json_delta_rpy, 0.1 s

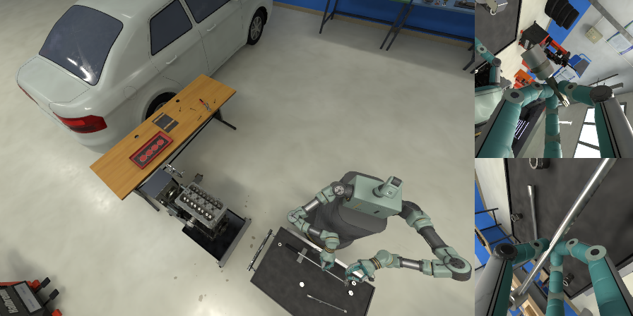R 545 -168 956, 66 14 -74, -71 44 -55, 5, tips 0 -15 145, 7 6 143, -2 6 145. L 552 -87 1135, 66 -74 -15, 73 57 38, 3, tips 0 14 145, 5 -6 143, -4 -6 145. Base. Camera 725 -582 2515, -43 -25 -87, -37 92 -9

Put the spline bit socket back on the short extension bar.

{"right": {"position": {"x": 0.9, "y": 4.7, "z": -12.0}, "rotation": {"roll": -1.9, "pitch": 2.0, "yaw": 0.3}, "grip": 0.24}, "left": {"position": {"x": -3.4, "y": 21.1, "z": -5.2}, "rotation": {"roll": -1.9, "pitch": 1.1, "yaw": 0.1}, "grip": 0.25}}
